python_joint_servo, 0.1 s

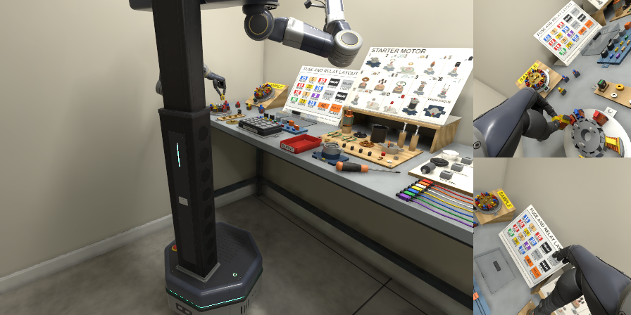R joints 73 77 -49 103 70 -98 17, 462 -372 1237, 0 0 -100, 100 0 0, 96, tips 15 -12 123, 21 106 124, 4 106 125, -13 107 122, -28 104 102. L joints 56 30 -45 85 60 -76 -53, 523 248 973, 14 -14 -98, -69 70 -20, 0, tips 15 -38 124, 17 -56 126, 7 -45 63, -10 -42 56, -22 -42 51. Torso joints 700. Base. Camera -862 -655 1267, 79 46 -40, 50 -87 -1
right.servo_j([1.267, 1.345, -0.849, 1.795, 1.229, -1.705, 0.296])
right.gripper.move(0.096)
right.move_thumb(0.015, -0.012, 0.123)
right.move_index(0.021, 0.106, 0.124)
right.move_middle(0.004, 0.106, 0.125)
right.move_ring(-0.013, 0.107, 0.122)
right.move_little(-0.028, 0.104, 0.102)
left.servo_j([0.985, 0.522, -0.793, 1.490, 1.054, -1.334, -0.928])
left.gripper.move(0.000)
left.move_thumb(0.015, -0.038, 0.124)
left.move_index(0.017, -0.056, 0.126)
left.move_middle(0.007, -0.045, 0.063)
left.move_ring(-0.010, -0.042, 0.056)
left.move_little(-0.022, -0.042, 0.051)
torso.move(0.700)
base.move(0.000, 0.000, 0.000)

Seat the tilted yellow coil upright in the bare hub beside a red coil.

left.servo_j([0.932, 0.630, -0.810, 1.378, 1.164, -1.409, -1.191])
left.move_thumb(0.016, -0.048, 0.121)
left.move_index(0.018, -0.047, 0.122)
left.move_little(-0.021, -0.041, 0.051)
